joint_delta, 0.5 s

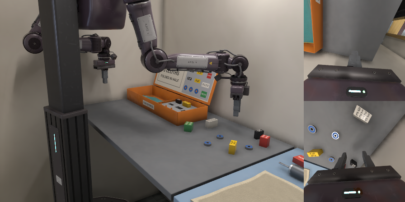R joints 10 6 32 79 28 -88 9, 425 -485 903, 2 -4 -100, 94 35 1, 49. L joints -38 13 -15 130 37 -91 67, 255 222 952, 0 0 -100, -100 9 0, 0. Torso joints 913. Base. Camera -625 -993 1278, 69 67 -29, 70 -72 1

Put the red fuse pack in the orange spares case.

R593588618324490535524500 L500499501500500500499503 B500500500
